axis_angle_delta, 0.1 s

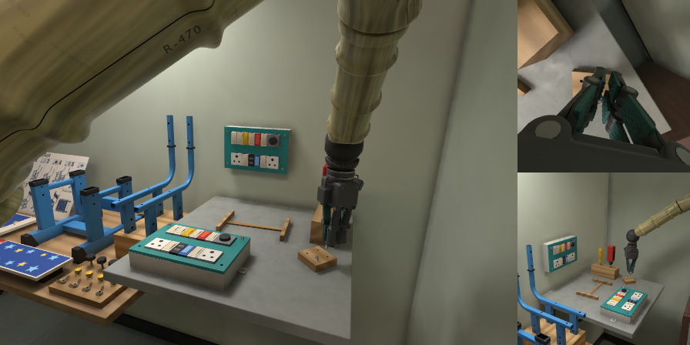R 740 -437 76, 0 0 -100, -67 -74 0, 8. Base. Camera 103 -576 394, 84 48 -25, 50 -87 3

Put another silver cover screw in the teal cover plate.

position: -3.8 3.2 2.2; rotation: 0.01 0.02 -1.00 3.8; gripper: 0.5
base: 0.0 0.0 0.0
